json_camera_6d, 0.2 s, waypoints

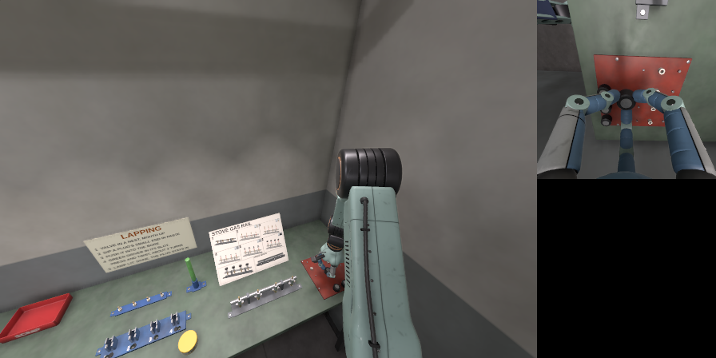R 256 389 768, 0 87 49, 12 -49 86, 22, tips 0 -19 146, 16 10 146, -17 9 146. Base. Camera 800, 0 -87 -49
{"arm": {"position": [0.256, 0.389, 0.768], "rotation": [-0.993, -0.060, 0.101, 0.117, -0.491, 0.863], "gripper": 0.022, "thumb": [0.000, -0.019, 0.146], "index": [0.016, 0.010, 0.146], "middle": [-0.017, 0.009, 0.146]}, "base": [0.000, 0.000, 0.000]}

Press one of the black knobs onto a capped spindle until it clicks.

{"arm": {"position": [0.215, 0.374, 0.745], "rotation": [-0.993, -0.060, 0.101, 0.117, -0.487, 0.865], "gripper": 0.006, "thumb": [0.000, -0.001, 0.137], "index": [-0.006, -0.004, 0.132], "middle": [0.006, -0.003, 0.132]}, "base": [0.000, 0.000, 0.000]}
